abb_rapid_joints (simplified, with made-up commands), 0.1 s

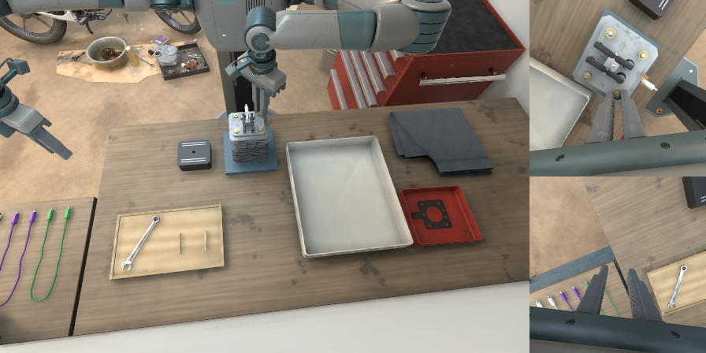R joints 126 67 -115 94 -76 97 -124, 559 -510 226, 0 0 -100, 52 85 0, 33. L joints 106 21 -90 120 -74 87 49, 448 22 184, 0 0 -100, -77 -64 0, 12. Torso joints 670. Base. Camera 973 -44 813, -43 7 -90, 12 99 2
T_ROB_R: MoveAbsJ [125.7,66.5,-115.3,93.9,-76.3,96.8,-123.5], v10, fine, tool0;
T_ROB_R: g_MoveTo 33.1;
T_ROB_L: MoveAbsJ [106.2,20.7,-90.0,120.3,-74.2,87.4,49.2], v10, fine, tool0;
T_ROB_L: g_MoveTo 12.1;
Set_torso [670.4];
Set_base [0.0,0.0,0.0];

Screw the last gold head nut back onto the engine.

T_ROB_L: MoveAbsJ [103.5,20.9,-87.1,119.7,-75.4,90.6,11.7], v150, fine, tool0;
T_ROB_L: g_MoveTo 0.1;
Set_base [0.0,-0.2,0.0];
